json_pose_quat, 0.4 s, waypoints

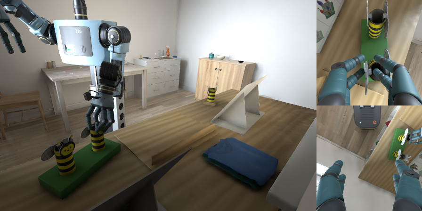R 474 29 425, 0 0 -100, 0 100 0, 112, tips 19 -66 131, 19 66 131, -19 66 131, -19 -66 131. L 413 328 147, 42 -6 -91, -16 -99 0, 19, tips 19 18 131, 19 -17 131, -19 -18 131, -19 17 131. Base. Camera 862 721 478, -87 -30 -39, -33 94 3
{"right": {"position": [0.474, 0.029, 0.425], "rotation": [0.001, 0.000, -1.000, 0.001], "gripper": 0.112, "thumb": [0.019, -0.066, 0.131], "index": [0.019, 0.066, 0.131], "middle": [-0.019, 0.066, 0.131], "ring": [-0.019, -0.066, 0.131]}, "left": {"position": [0.413, 0.328, 0.147], "rotation": [0.016, 0.974, -0.077, 0.215], "gripper": 0.019, "thumb": [0.019, 0.018, 0.131], "index": [0.019, -0.017, 0.131], "middle": [-0.019, -0.018, 0.131], "ring": [-0.019, 0.017, 0.131]}, "base": [0.000, 0.000, 0.000]}

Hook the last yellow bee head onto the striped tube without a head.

{"right": {"position": [0.474, 0.029, 0.426], "rotation": [0.000, 0.000, -1.000, 0.000]}, "left": {"position": [0.414, 0.328, 0.207], "rotation": [0.014, 0.974, -0.072, 0.215], "gripper": 0.067, "thumb": [0.019, 0.042, 0.131], "index": [0.019, -0.041, 0.131], "middle": [-0.019, -0.042, 0.131], "ring": [-0.019, 0.041, 0.131]}}
